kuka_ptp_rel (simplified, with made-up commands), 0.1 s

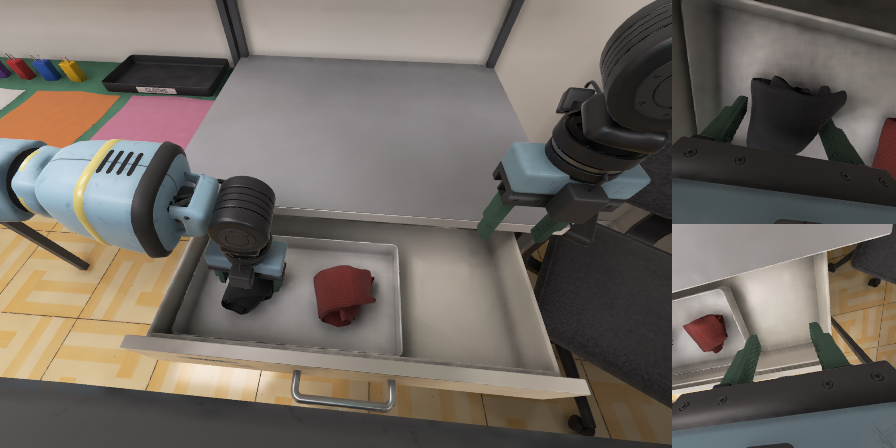R joints 139 50 -94 121 100 -91 71, 452 -208 203, 0 0 -100, -1 -100 0, 60. L joints 122 36 -107 120 76 -87 85, 423 178 32, 0 21 -98, -1 -98 -21, 85. Torso joints 256. Base. Head 5 55. Camera 231 6 504, 57 5 -82, 9 -100 0

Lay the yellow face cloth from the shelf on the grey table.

L: PTP_REL {A1 0.35, A2 -0.15, A3 0.36, A4 0.15, A5 0.55, A6 -0.37, A7 0.12}
